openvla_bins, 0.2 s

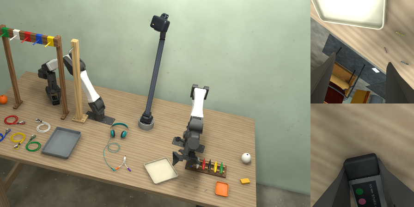R -665 -8 2266, 0 90 44, -91 18 -36, 43. L 133 331 1828, -30 94 18, 91 22 35, 75. Camera 1502, 9 -77 -63

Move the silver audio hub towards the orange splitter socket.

130 124 124 126 130 126 114 128 128 128 128 128 128 255
